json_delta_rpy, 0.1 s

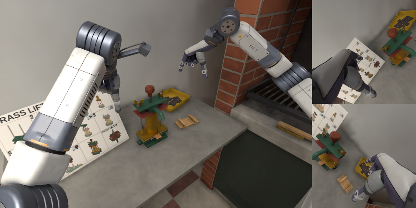R 607 -233 313, 0 0 -100, 97 24 0, 72, tips 15 -12 123, 15 106 124, 6 44 74, -10 40 66, -22 39 60. L 611 117 312, 0 0 -100, -96 27 0, 70, tips 15 12 123, 15 -103 125, 6 -43 74, -10 -40 66, -21 -39 59. Base. Camera 156 277 592, 68 -48 -55, -59 -81 -3

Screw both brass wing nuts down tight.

{"done": true}
